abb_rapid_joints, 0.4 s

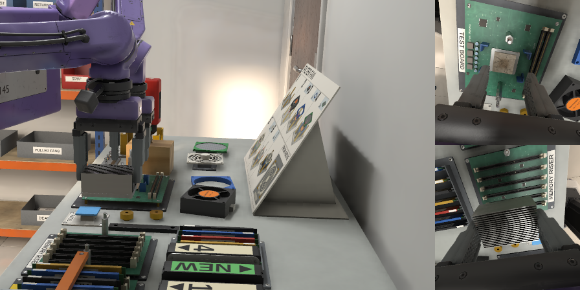R joints 100 63 86 113 59 113 87, 463 -258 137, 0 0 -100, -97 -26 0, 79. L joints 148 0 41 118 -19 -48 -1, 372 24 89, 0 1 -100, 97 26 0, 53. Torso joints 705. Base. Camera 869 -1080 415, -26 94 -24, 96 28 4
T_ROB_R: MoveAbsJ [100.3,63.4,85.7,112.7,59.2,113.4,87.0], vmax, fine, tool0;
T_ROB_R: g_MoveTo 79.4;
T_ROB_L: MoveAbsJ [147.8,-0.4,40.8,117.8,-19.3,-48.0,-1.1], vmax, fine, tool0;
T_ROB_L: g_MoveTo 52.9;
Set_torso [704.9];
Set_base [0.0,0.0,0.0];

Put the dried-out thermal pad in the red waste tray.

T_ROB_R: MoveAbsJ [102.3,68.6,82.7,102.6,57.5,114.2,71.3], vmax, fine, tool0;
T_ROB_R: g_MoveTo 69.7;
T_ROB_L: MoveAbsJ [143.6,-4.9,38.6,118.2,-23.6,-40.0,-0.9], vmax, fine, tool0;
Set_torso [705.8];
